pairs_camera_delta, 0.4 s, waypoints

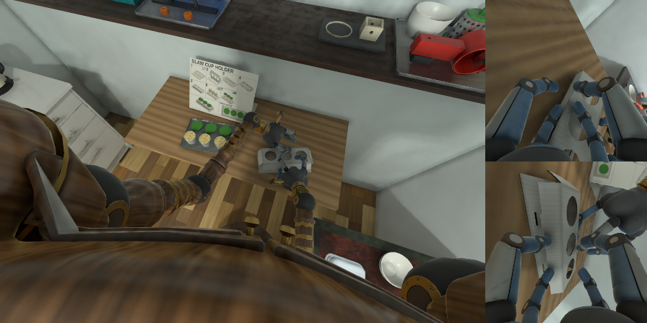R 241 16 967, -1 -51 86, 70 -62 -36, 84, tips 0 -52 179, 51 0 178, 0 51 178, -51 0 178. L 256 -103 1038, 76 33 56, 65 -35 -68, 47, tips 0 33 179, 33 0 179, -11 -34 179, -33 0 179. Camera 1822, 0 -43 -90

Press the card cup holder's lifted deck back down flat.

R: position x=+0 y=-3 z=+17 rotation rx=+0.6 ry=+0.1 rz=+0.4 grip=+1 thumb thumb_x=+0 thumb_y=+0 thumb_z=+0 index index_x=+0 index_y=+0 index_z=+0 middle middle_x=+0 middle_y=+0 middle_z=+0 ring ring_x=+0 ring_y=+0 ring_z=+0 | L: position x=+0 y=-5 z=-9 grip=-1 thumb thumb_x=+0 thumb_y=+0 thumb_z=+0 index index_x=+0 index_y=+0 index_z=+0 middle middle_x=+6 middle_y=+1 middle_z=+0 ring ring_x=+0 ring_y=+0 ring_z=+0
